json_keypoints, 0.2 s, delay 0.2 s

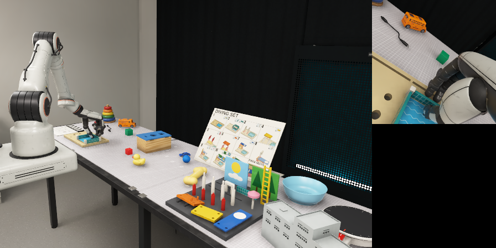R 548 473 42, 15 1 -99, 99 -2 15, 15, tips 21 47 177, 34 84 178, 8 84 178, -14 56 93, -30 56 84. Base. Camera -280 -1204 587, 67 70 -25, 73 -68 3
{"arm": {"points": [529.8, 472.2, 160.7, 530.5, 473.3, 39.4, 565.2, 472.7, 44.7], "thumb": [21.4, 47.5, 176.8], "index": [33.7, 83.9, 178.3], "middle": [8.5, 83.7, 178.0], "ring": [-13.8, 56.3, 93.0], "little": [-30.3, 55.9, 84.2]}, "base": [0.0, 0.0, 0.000]}

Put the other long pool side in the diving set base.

{"arm": {"points": [534.7, 460.1, 217.3, 533.6, 460.7, 96.1, 567.5, 460.2, 100.6], "thumb": [21.3, 48.3, 177.1], "index": [33.7, 84.0, 178.3], "ring": [-13.6, 56.3, 93.0], "little": [-30.3, 55.1, 85.1]}}
